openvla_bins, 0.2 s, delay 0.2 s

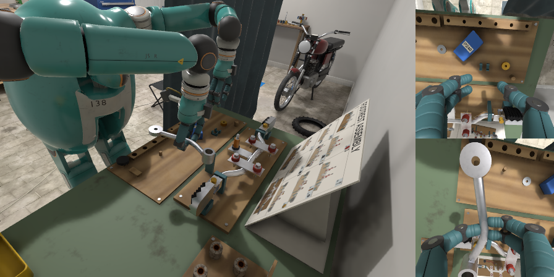R -53 14 588, -16 76 63, 36 -55 75, 6, tips 0 -13 129, 12 10 130, -12 9 130. L 46 -141 821, -9 82 57, 54 -44 72, 43, tips 0 31 145, 12 -30 146, -12 -30 146. Base. Camera 1346, 9 -81 -57

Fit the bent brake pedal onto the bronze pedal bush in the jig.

144 122 139 134 80 95 0 128 128 128 128 128 128 128 128 128 128 128 128 128 128 128 87 128 128 128 128 128 128 128 128 128 128 128 128
